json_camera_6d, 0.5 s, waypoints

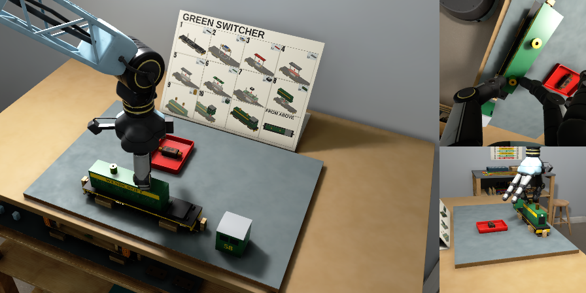R -162 60 1018, -4 75 66, -5 -66 75, 25, tips 0 -25 176, 30 125 157, 0 23 178, -30 123 159. Camera 857, 5 -75 -66
{"arm": {"position": [-0.162, 0.060, 1.018], "rotation": [-0.998, 0.010, -0.064, -0.055, -0.663, 0.747], "gripper": 0.025, "thumb": [0.000, -0.025, 0.176], "index": [0.030, 0.125, 0.157], "middle": [0.000, 0.023, 0.178], "ring": [-0.030, 0.123, 0.159]}}

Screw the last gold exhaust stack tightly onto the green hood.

{"arm": {"position": [-0.161, 0.060, 1.017], "rotation": [-0.518, 0.557, -0.649, -0.854, -0.371, 0.364], "gripper": 0.025, "thumb": [0.000, -0.025, 0.175], "index": [0.030, 0.124, 0.157], "middle": [0.000, 0.023, 0.178], "ring": [-0.030, 0.125, 0.156]}}
